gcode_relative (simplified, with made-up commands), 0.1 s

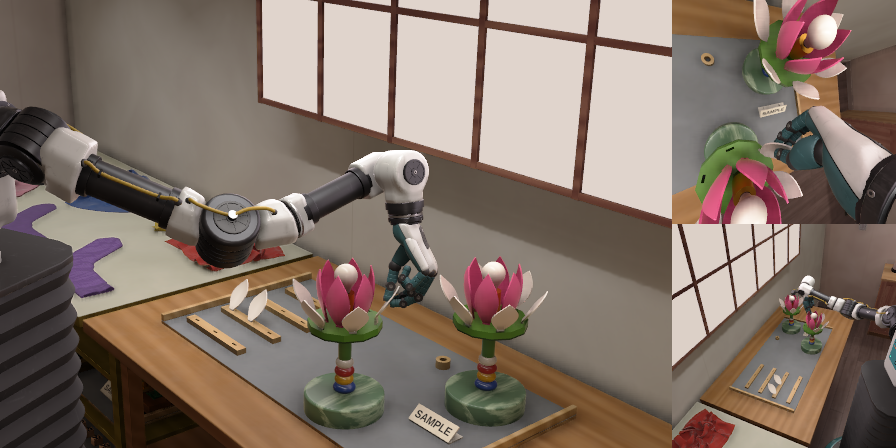R 330 -676 242, -30 42 -86, 18 -86 -49, 0, tips 15 40 125, 24 53 125, 6 53 125, -10 41 61, -22 40 55. Base. Camera -1087 -1291 915, 84 43 -33, 46 -89 1

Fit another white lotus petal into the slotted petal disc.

G91 G1 X-0.6 Y0.7 Z-3.5
